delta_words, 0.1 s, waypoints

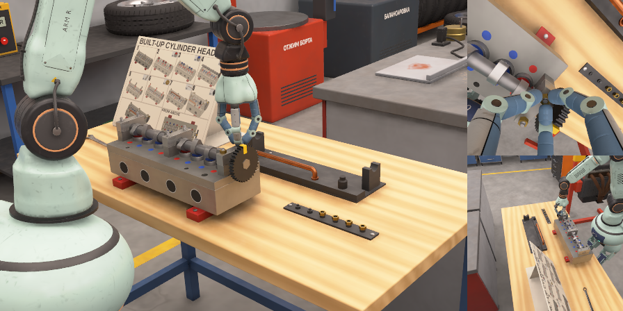R -18 490 1288, 1 100 0, 81 -1 -59, 10, tips 0 -13 146, 11 7 146, -11 7 146. Base. Camera 655, -2 38 92, 100 6 0

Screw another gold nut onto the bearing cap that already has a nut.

R right 0 cw 17 close 10t500501499i498498498m502497498 B500500500
